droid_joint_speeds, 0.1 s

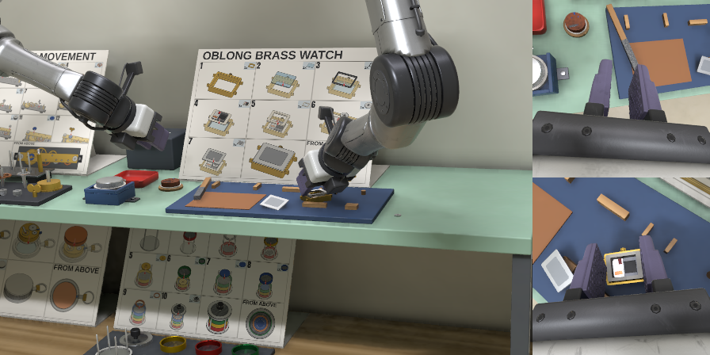R joints -25 20 -27 101 38 -20 141, 270 -98 894, 57 57 -59, 70 -71 0, 38. L joints 16 53 -108 125 124 76 103, 180 184 993, 79 -21 -58, -26 -97 -1, 22. Torso joints 613. Base. Camera -1285 -562 1331, 91 33 -25, 33 -94 -5

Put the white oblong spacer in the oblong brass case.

[-0.01, 0.00, 0.01, 0.02, -0.01, -0.02, 0.00, 0.63, 0.00, 0.00, 0.00, 0.00, 0.00, 0.00, 0.00, 0.77, 0.000, 0.000, 0.000, 0.00]
